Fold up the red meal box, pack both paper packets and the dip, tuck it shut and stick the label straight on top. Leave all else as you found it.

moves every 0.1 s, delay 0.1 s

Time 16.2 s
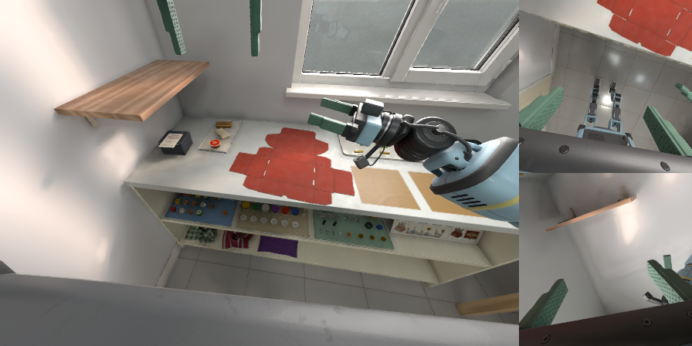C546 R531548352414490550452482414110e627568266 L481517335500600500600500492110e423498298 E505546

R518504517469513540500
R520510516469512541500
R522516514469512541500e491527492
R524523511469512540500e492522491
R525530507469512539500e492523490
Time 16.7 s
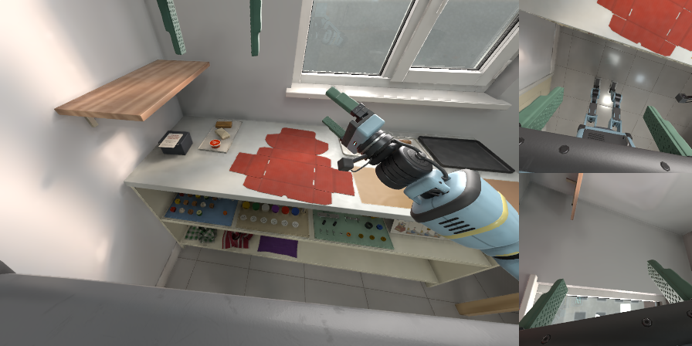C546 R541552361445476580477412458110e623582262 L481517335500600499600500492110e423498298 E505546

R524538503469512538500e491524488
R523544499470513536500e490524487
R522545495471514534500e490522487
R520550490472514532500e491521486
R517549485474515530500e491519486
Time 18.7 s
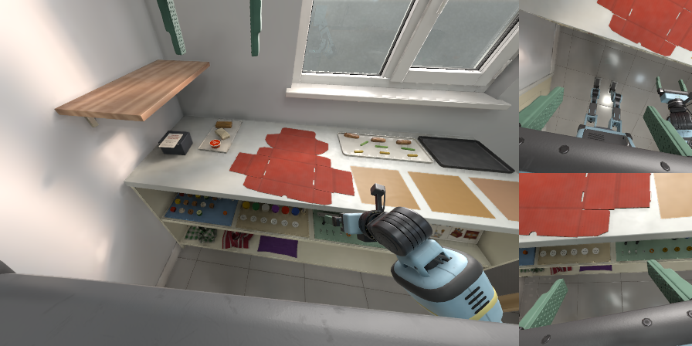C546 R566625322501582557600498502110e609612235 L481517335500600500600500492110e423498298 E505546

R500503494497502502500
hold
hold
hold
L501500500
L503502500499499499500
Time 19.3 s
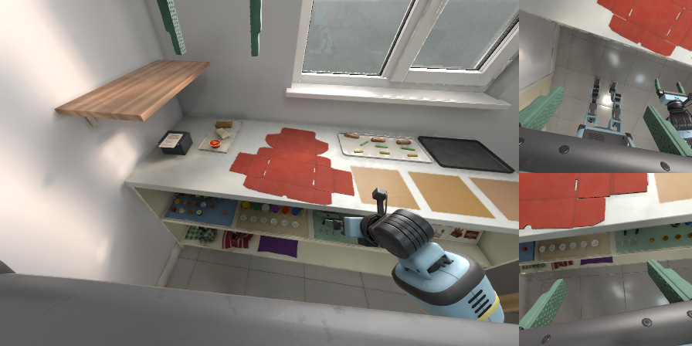C546 R566627319500585553600500499110e608613234 L481517335500600500600500492110e423498298 E505546

L505505500499499497500
L508508501499498496500
L511509501498497495500
L515511500497496493500
L518514499497496492500
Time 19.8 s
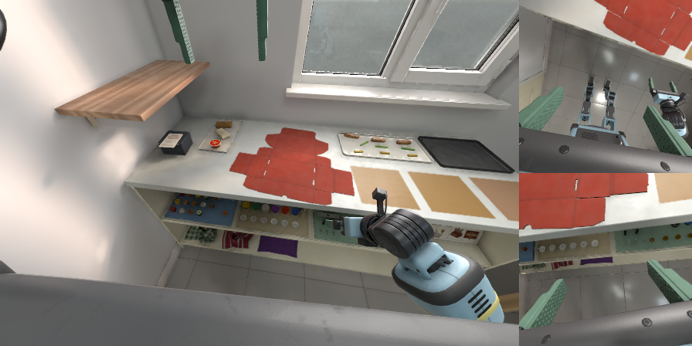C546 R566627319500585553600500499110e608613234 L485520335506600497600494495110e423500300 E505546

L520515498496495490500
L523517497494493489500
L526517496492492488500
L529517494491491486500
L531516492490490485500
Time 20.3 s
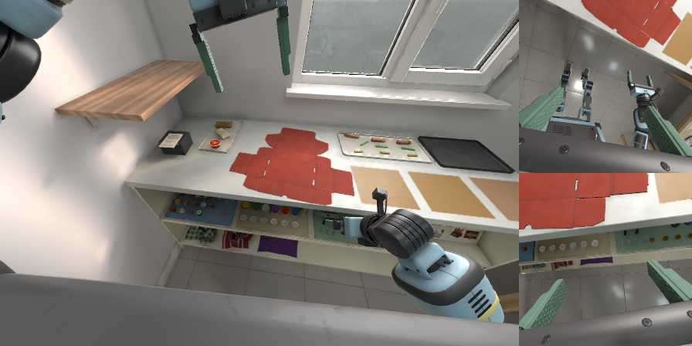C546 R566627319500585553600500499110e608613234 L497529334525596490597476508110e422508304 E505546

L532514491487489485500
L532512489484488484500
L532510487482486483500
L531507487480485483500
R500500500 L530503486476485484500
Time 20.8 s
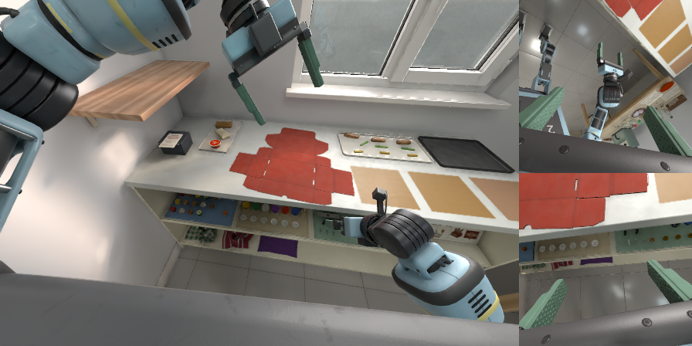C546 R566627319500585553600500499110e608613234 L514536328555580476581456538110e420520309 E505546

L529499486473485484500
L527495488470484483500e494537505
L523492490467483484500e493539504
L518489492464484485500e493538502
L515487496461485485500e493538500
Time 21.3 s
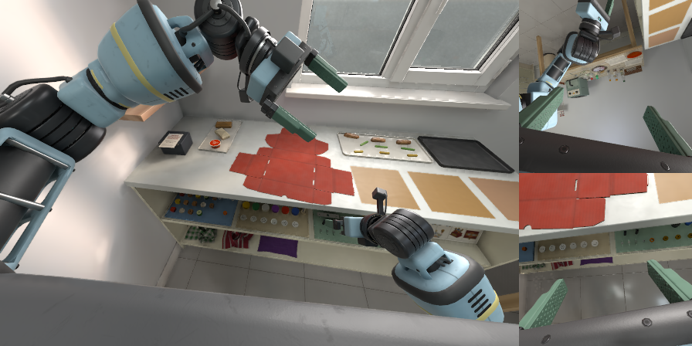C546 R566627319500585553600500499110e608613234 L529535322583542465550467580110e417538312 E505546

L510484500459486485500e492538497
L505485505456487485500e492540495
L499486511454488486500e492540493
L494489516452489486500e492540491
L489492520452490486500e491539489
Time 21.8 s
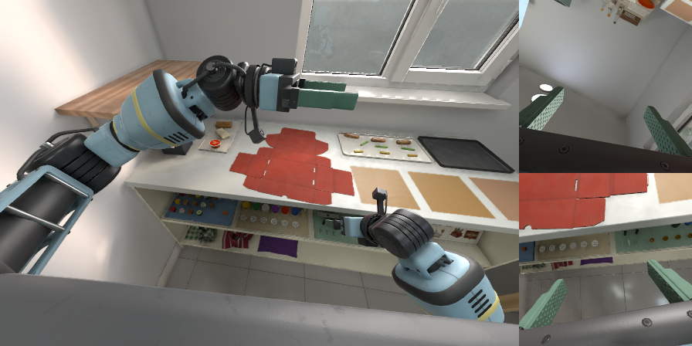C546 R566627319500585553600500499110e608613234 L534527323597492476525530592110e412558310 E505546

L485497524450491485500e492539486
L481502527450492484500
L476509529450493483500
L473518530449494483500
L471524529451494482500e492534479
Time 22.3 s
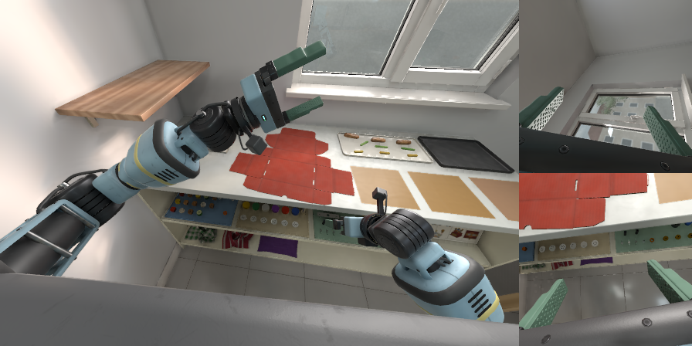C546 R566627319500585553600500499110e608613234 L524527336590460517532587537110e407578302 E505546

L469530527452493481500e492532477
L467536525453493480500e493531476
L467540521456492481500e494529475
L467545518461489483500e497528475
L467546514465487485500
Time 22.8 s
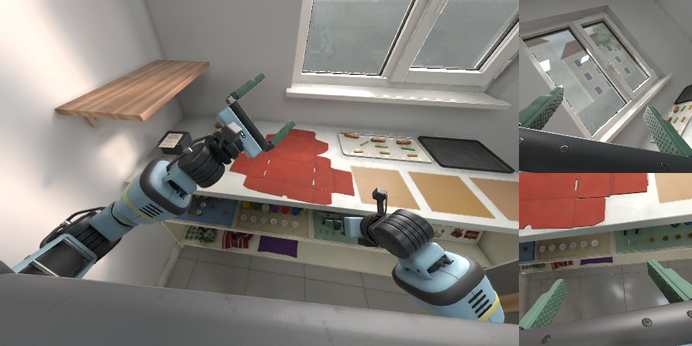C546 R566627319500585553600500499110e608613234 L507545350571468563562571466110e403595289 E505546

L468547511468485488500
L468547507471484491500
L468549503474484493500e509525473
L468551499475484495500e511525471
L469550494476485497500e511522473
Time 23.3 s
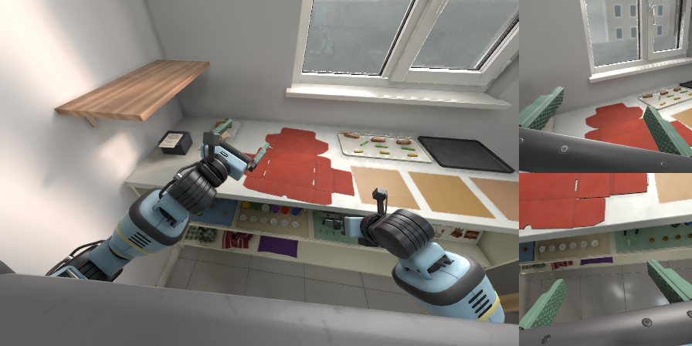C546 R566627319500585553600500499110e608613234 L490571354545501589585530457110e404609275 E505546

L470550489476486497500e510519473
L472549485477486498500e509517474
L473546481478487498500e508514475
L474544478479488499500e508513475
L476540476480489499500e508511476
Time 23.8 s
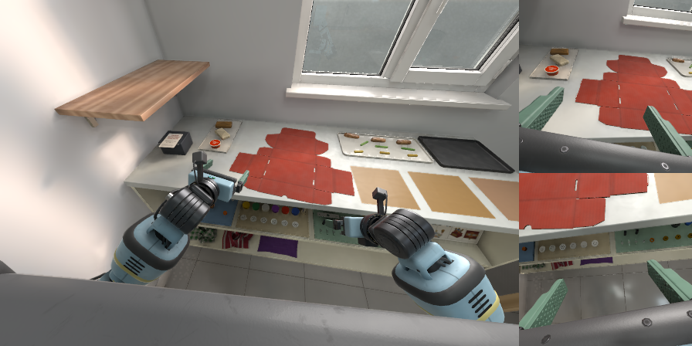C546 R566627319500585553600500499110e608613234 L474597347522539589596509472110e409619260 E505546

L478537475481490499500e507509478
L480534474483491500500e506508479
L482530475484492500500e506507481
L484524476486492500500e506505483
L487521477487493500500e505504485
